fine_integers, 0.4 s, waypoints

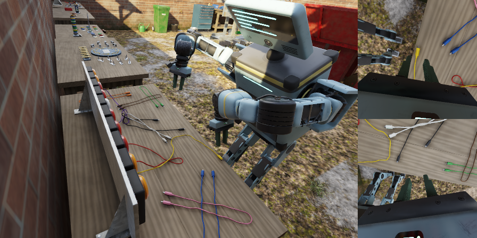R 380 -324 226, 8 2 -100, 42 -91 2, 32. L 323 40 93, -2 29 -96, 100 6 0, 32. Base. Camera 877 521 686, -44 -70 -57, -88 47 9
37991,-32363,22612,30666,6677,1233,3178,32304,3974,9307,-20002,-21193,-2916,3177,0,0,0

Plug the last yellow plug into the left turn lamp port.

37988,-32362,22605,30667,6676,1229,3178,32560,5362,1590,-18063,-19455,-5427,3177,15,12,0
